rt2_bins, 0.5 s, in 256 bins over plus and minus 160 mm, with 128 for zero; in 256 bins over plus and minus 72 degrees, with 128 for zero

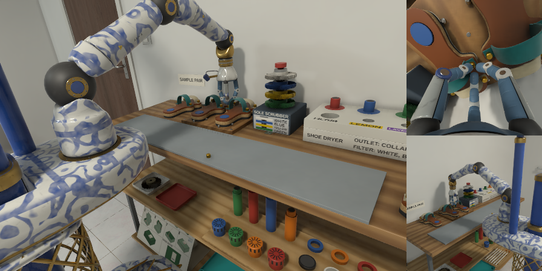R 661 -20 80, 1 0 -100, 87 49 1, 9, tips 0 -12 147, 11 6 147, -11 7 147. Base. Camera -159 -640 370, 66 64 -40, 66 -74 -10

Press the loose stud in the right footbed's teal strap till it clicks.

0 129 127 115 127 128 129 255 128 143 120 109 117 116 146 118 117 128 128 128
